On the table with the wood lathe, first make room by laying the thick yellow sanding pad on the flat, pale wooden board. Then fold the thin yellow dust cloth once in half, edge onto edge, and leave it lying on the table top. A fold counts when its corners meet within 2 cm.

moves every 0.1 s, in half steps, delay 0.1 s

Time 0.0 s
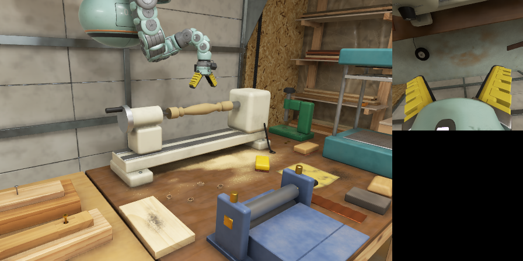C516 R509537569499600500421500439087e471491577

hold
R502500499
R509496499499498498500
R523492500499496494500
R539486500496494489500
R552478497494492485500
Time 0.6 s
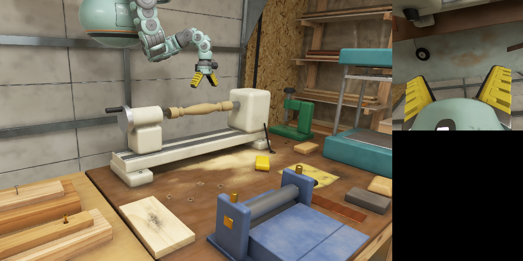C516 R512537569501600500422501437087e472491577

R564472495491490484500
R576470490487488482500
R585468482484488481500
R589466473483486482500
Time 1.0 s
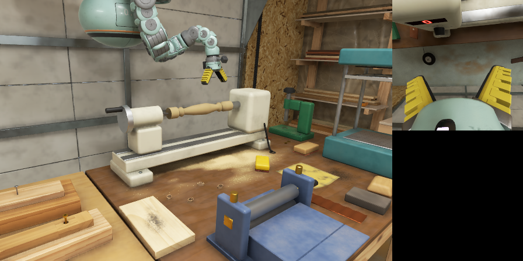C516 R525531568513599493427505432087e480490576

R592464460479488484500
R591470449476488486500
R588472437473490490500
R582478422474494495500
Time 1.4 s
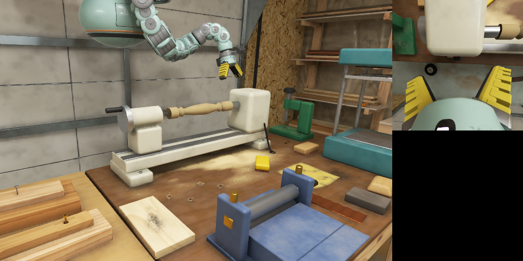C516 R544525560525595480434501425087e494489572

R574482410474496499500
R564488400474498504500
R551490393476500507500
R539494389480504509500
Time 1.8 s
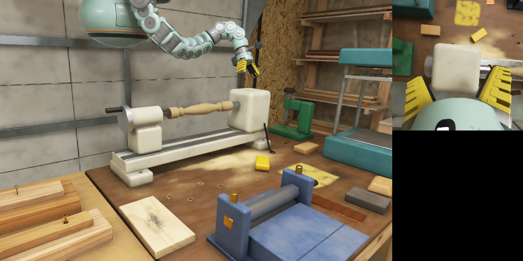C516 R559521545526590465436489424087e509488560

R528498390484506512500
R516498398487508513500
R506500408491508512500
R503500422492508510500
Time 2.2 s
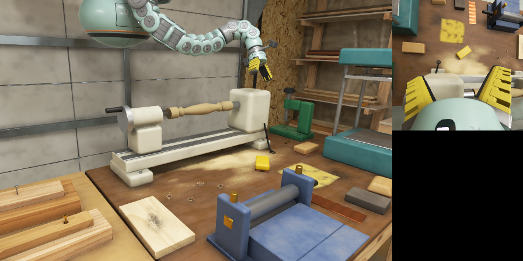C516 R567520519516585450435471429087e519486546

R498502438493506509500
R496502458497504506500
R497498476
hold
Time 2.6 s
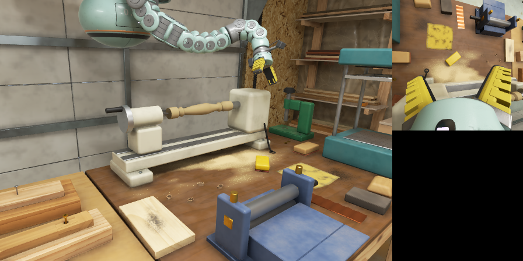C516 R567521506508584446434464434087e523485537

R500500500
hold
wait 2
R502500499
R504502495
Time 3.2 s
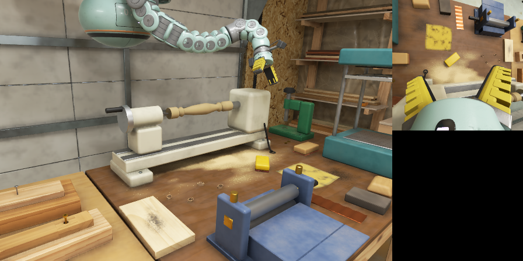C516 R567520505508584446434464434087e523485536

R508504490502502499500
R512506488503502498500
R514508485504504500500
R514512480507506500500
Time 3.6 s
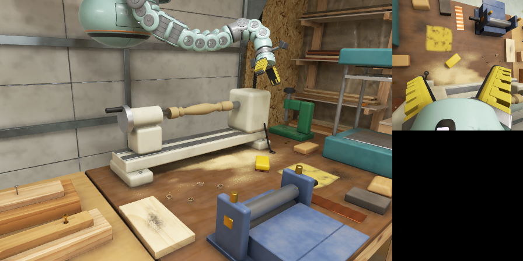C516 R569521503508584447433465434087e525483534

R513514474511508498500
R510516469512510497500
R506518466517514497500
R501518462519520496500
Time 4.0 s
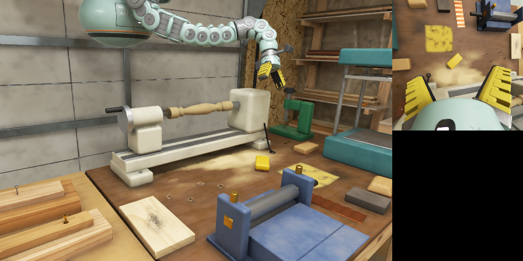C516 R571524498505587452429469436087e528480526

R495516464522524494500
R490516467525528495500e507468440
R487512466528534493500e503460433
R483504468531538493500e500458437
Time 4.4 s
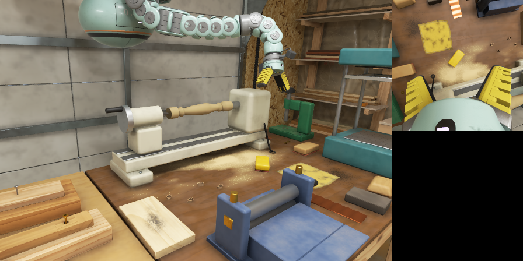C516 R570528489500595468416482448087e530474515

R480504474533542492500e497464439
R483498480533544490500e490464443
R483494482533544490500e487466443
R486488485531544489500e484462449
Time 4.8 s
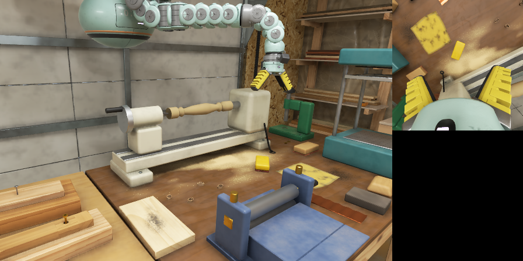C516 R567528484500600492403497474087e530466502

R488488491529544490500e481466453
R493482492527540491500e482472457
R495484491524536490500
R497486495521530492500
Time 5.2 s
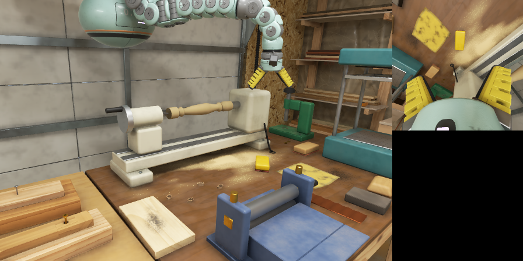C516 R565526482506599509400506503087e526459492

R501486497517524493500
R499492498511518496500
R500494500508510498500
hold
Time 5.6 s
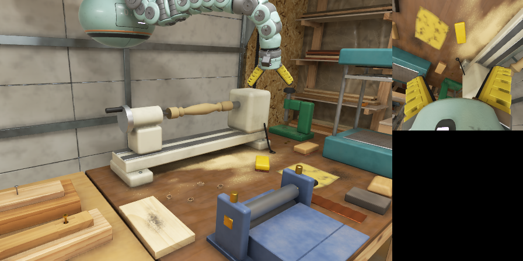C516 R564523481514597520403509523087e523455487

hold
hold
R499502498
R499508498e499506498
R500518500e499516498
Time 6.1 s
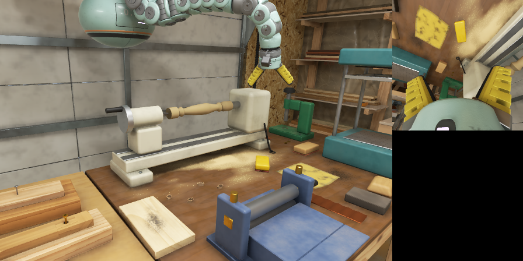C516 R564523481514597521403509524087e523455487

R500528500e500528500
R500538500e500536500
R500542500e500542500
R500544500e500544500
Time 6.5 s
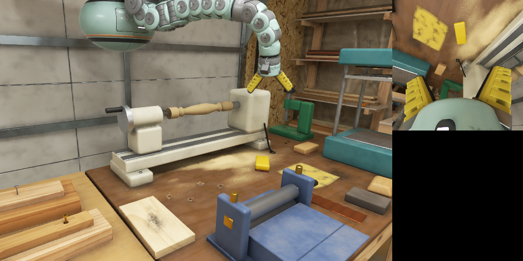C516 R564529481514597521403509524087e523461486

R498548501e500546500
R500546500e500544500
R500542500e500542500
R500542500e500540500
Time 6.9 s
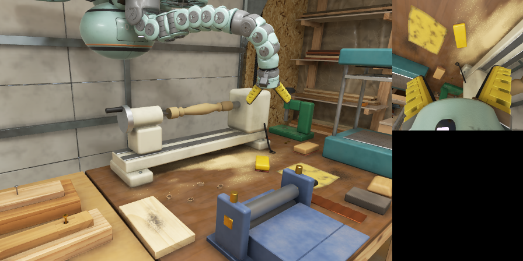C516 R564539481514597521403509524087e523471486

R500540500e500538500
R500538500e500536500
R500536500e500536500
R500536500e500536500
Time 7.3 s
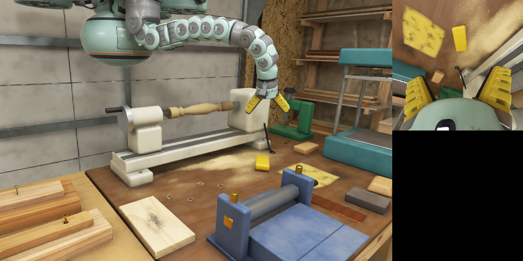C516 R564547481514597521403509524087e523479486

R500534500e500534500
R500534500e500534500
R500536500e500536500
R500536500e500534500
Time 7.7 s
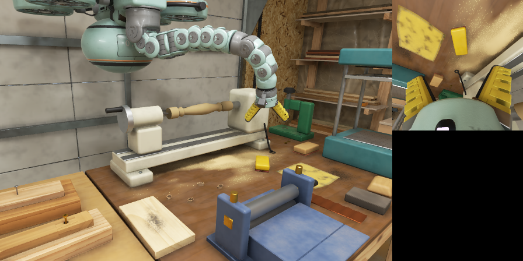C516 R564556481514597521403509524087e523487486

R500534500e500534500
R500534500e500534500
R500536500e500534500
R500534500e500534500
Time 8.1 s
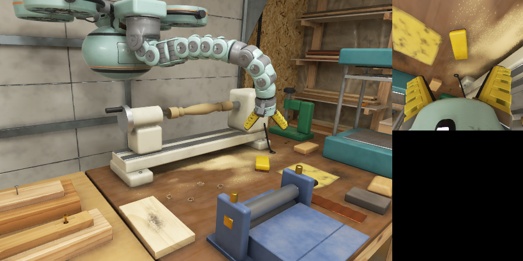C516 R564563481514597521403509524087e523494486

R500532500e500532500
R500532500e500532500
R500534500e500532500
R500534500e500532500
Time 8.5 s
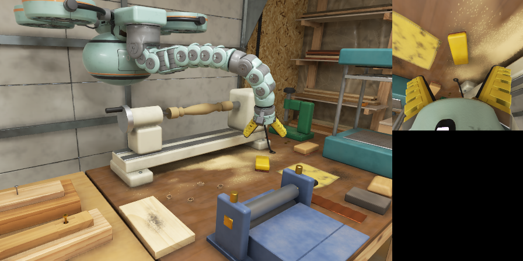C516 R564570481514597521403509524087e523501486

R500532500e500532500
R500530500e500532500
R500530500e500532500
R500530500e498528501
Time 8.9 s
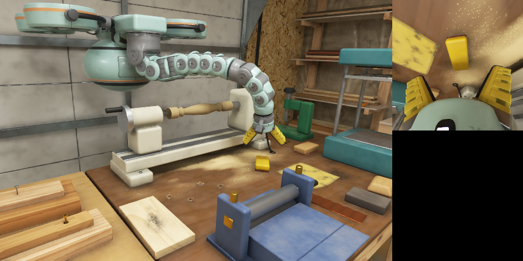C516 R564576481514597521403509524087e523508486

R500524500e499522503
R500512500e501516502
Re500504500
hold
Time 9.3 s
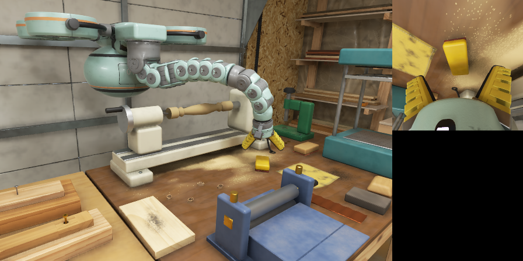C516 R564581481514597521403509524087e523513487

hold
hold
R505522504501504497500
R507544508502506496500
